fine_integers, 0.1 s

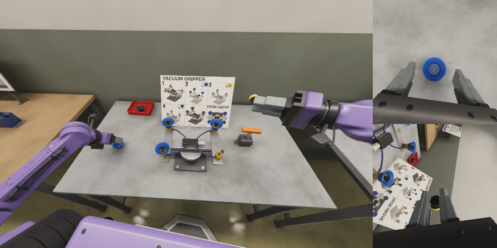R 449 -151 368, 40 90 -20, -22 30 93, 20. L 430 442 76, 50 5 -87, 10 -99 0, 72. Base. Head 9 48. Camera 128 12 601, 67 11 -74, 16 -99 0
44906,-15104,36780,908,21274,16211,2019,43017,44168,7634,-30033,-1568,-8044,7193,0,0,0,1574,8317

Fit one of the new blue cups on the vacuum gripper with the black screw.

44917,-15104,36780,908,21272,16216,1637,43700,44106,4771,-30052,-1495,-8059,6795,1,-3,2,1570,8317
